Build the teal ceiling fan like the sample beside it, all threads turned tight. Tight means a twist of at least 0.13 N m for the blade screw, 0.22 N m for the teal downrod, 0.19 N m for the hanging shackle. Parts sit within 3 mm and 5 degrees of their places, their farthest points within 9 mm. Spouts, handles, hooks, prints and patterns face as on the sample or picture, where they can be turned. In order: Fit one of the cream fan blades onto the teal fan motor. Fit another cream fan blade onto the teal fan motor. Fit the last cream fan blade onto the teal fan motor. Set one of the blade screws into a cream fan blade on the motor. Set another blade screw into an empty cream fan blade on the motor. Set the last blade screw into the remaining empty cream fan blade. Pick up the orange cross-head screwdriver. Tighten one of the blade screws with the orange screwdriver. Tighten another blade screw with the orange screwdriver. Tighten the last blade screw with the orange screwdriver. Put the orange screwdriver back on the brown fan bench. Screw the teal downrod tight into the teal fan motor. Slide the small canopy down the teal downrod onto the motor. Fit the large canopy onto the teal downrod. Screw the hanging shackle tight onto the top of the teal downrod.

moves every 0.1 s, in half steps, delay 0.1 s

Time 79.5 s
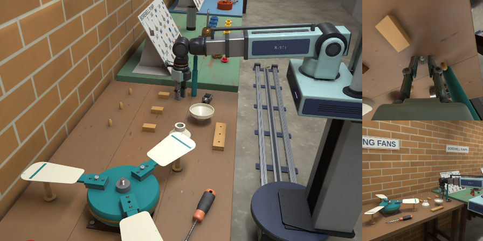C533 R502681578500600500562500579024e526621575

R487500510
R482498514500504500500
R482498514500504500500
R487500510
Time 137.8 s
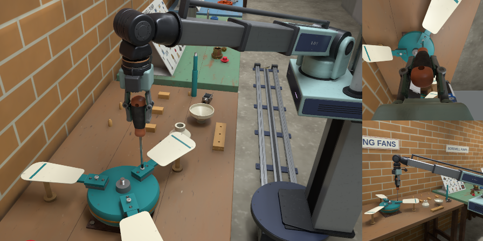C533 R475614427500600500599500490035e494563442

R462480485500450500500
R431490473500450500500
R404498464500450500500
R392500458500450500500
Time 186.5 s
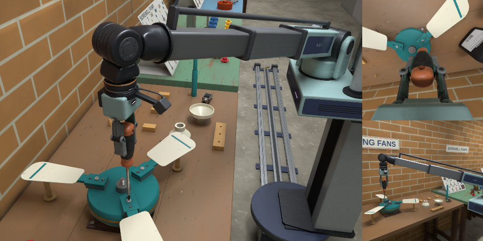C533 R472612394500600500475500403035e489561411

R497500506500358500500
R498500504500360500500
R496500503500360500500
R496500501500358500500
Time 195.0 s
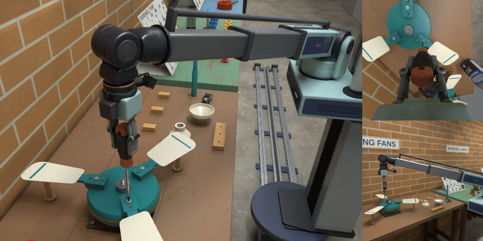C533 R471614396500600500579500438034e489562412

R502502496500642498500
R501502494500640498500
R501502494500640498500
R501502494500640500500
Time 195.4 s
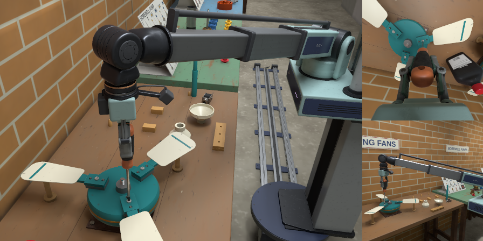C533 R471614395500600500508500400034e489562412

R501502496500640500500
R499502496498640500500
R497502496498642500500
R496502498498642500500
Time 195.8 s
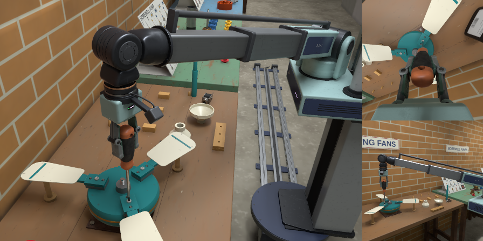C533 R471614394500600500432500427034e489562411

R496502498500640500500
R494502497500640500500
R494502499500636500500
R496502499500614500500
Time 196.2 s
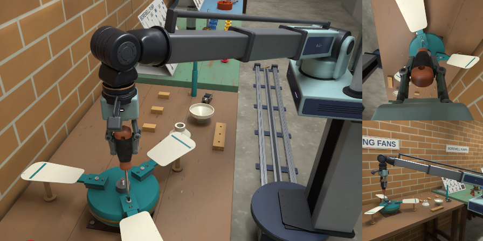C533 R471614394500600500400500501034e488562410

R498502500500584500500
R498502500500548500500
hold
hold
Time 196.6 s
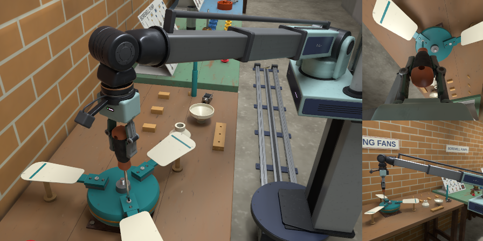C533 R470614394500600500415500553034e488562410

hold
R500502500
hold
R500500500500492500500
R500494500500476500500
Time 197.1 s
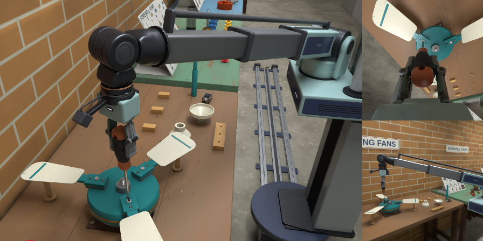C533 R470614394500600500417500556034e488562410

R502490500500444500500
R504490501498408500500
R504494501500380500500
R504498501500364500500
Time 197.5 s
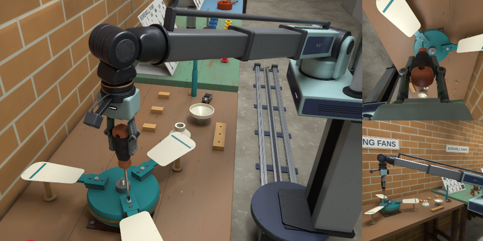C533 R471613394500600500403500523034e488561411

R504500501500360500500
R506500503500358500500
R504500502500358500500
R503500504500358500500
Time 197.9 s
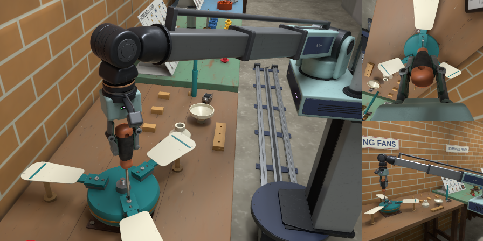C533 R471613394500600500417500444034e489561411

R501500504500360500500
R501500504500360500500
R499498504500358500500
R499498504500358500500
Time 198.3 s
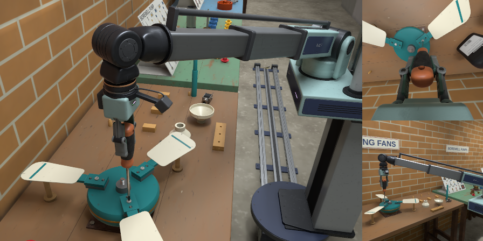C533 R472613395500600500485500401034e489561412

R497498506500358500500
R497500506500358500500
R496500503500358500500
R496500501500358500500
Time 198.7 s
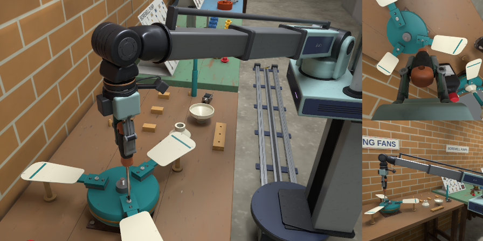C533 R471613395500600500564500423034e489561412

R496500501500358500500
R496500501500360500500
R496500499500360500500
R494500499500358500500
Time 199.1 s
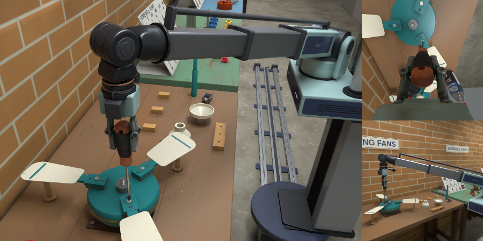C533 R471613396500600500600500495034e488561413

R494500497500358502500
R496500498500358502500
R498502498500374500500
R498508498500402500500
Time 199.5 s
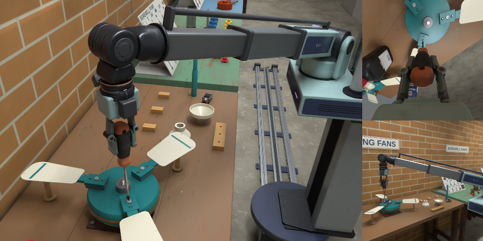C533 R470613395500600500571500571034e487561412

R498510498500448500500
R500508500500496500500
R502502502500546500500
R502502502500590500500
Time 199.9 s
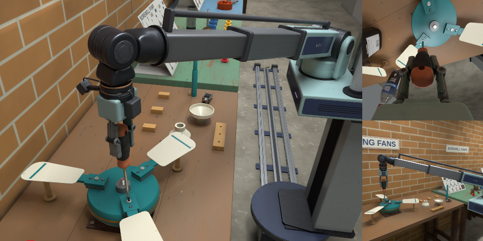C533 R470614395500600500550500587035e487562412

R504502502500620500500
R504502502500634500500
R504502502500640500500
R504502501500640498500
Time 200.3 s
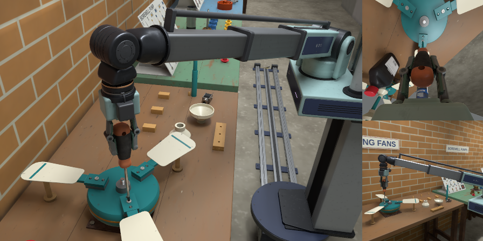C533 R470614396499600500593501536034e488562412

R504502501500640498500
R504502499500640498500
R506502499500640500500
R504502499500642500500
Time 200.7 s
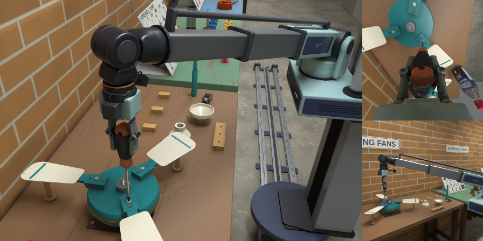C533 R471614396500600500590500456034e488562412

R504502497500642500500
R502502496500640498500
R503502494500640498500
R501502494500640500500
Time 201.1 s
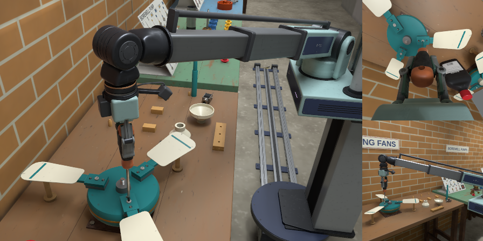C533 R471614395500600500528500404034e489562412

R501502494500640500500
R501502496498640500500
R499502496498642500500
R497502496498642500500
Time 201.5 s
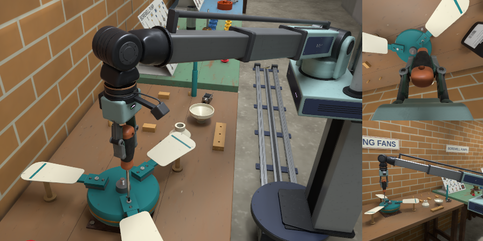C533 R472614394500600500449500414034e489562411

R497502496500642498500
R496502498500640500500
R496502498500640500500
R496502499500640500500
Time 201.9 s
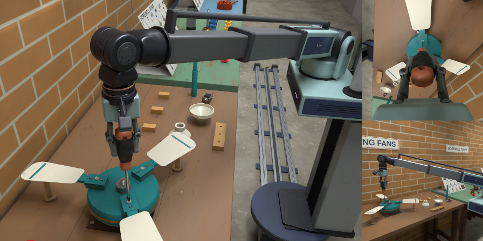C533 R471614394500600500402500480034e489562411

R496502499500626500500
R496502501500600500500
R498502500500566500500
hold
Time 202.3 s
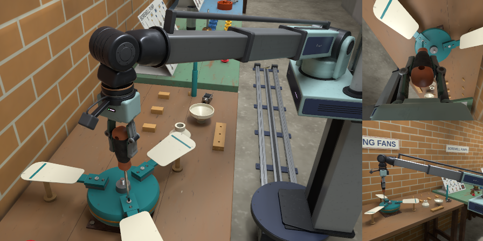C533 R470614394500600500412500548034e488563410

hold
R500502500
hold
hold
R500496500500484500500
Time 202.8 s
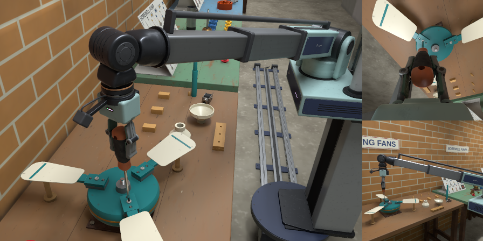C533 R470614394500600500417500556034e488563410

R500492500500462500500
R502490500500424500500
R504492501500392500500
R506496501500370500500
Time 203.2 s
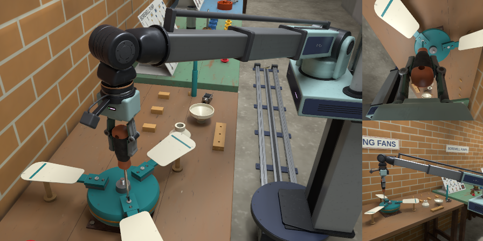C533 R470613394500600500405500531034e488562411

R506500501500362500500
R504500501500360500500
R504500502500358500500
R504500502500358500500
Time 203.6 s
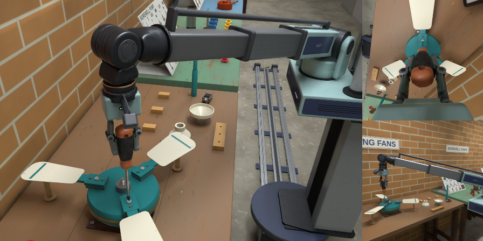C533 R471613394500600500412500453034e489561411

R503498504500358500500
R501498504500358500500
R499500506500358500500
R499500506500358500500
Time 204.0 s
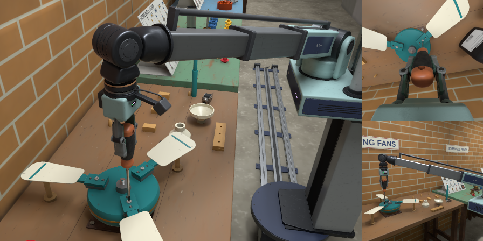C533 R472613394500600500476500403034e489561412

R499500506500360500500
R498500504500360500500
R496500503502358500500
R496500501502358500500
